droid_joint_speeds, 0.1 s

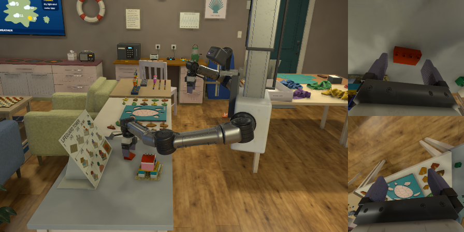R joints 107 74 -82 110 -76 111 -141, 420 -420 292, 0 0 -100, 0 100 0, 94. L joints 78 20 -81 59 78 -89 -141, 670 151 42, 0 0 -100, 0 -100 0, 80. Torso joints 278. Base. Camera 65 1511 832, 22 -91 -36, -97 -25 2

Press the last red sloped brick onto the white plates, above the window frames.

[0.00, 0.00, 0.00, 0.01, 0.00, -0.01, 0.01, 0.00, -0.08, 0.00, -0.01, -0.03, -0.04, 0.07, -0.03, 0.15, 0.000, 0.000, 0.000, 0.00]
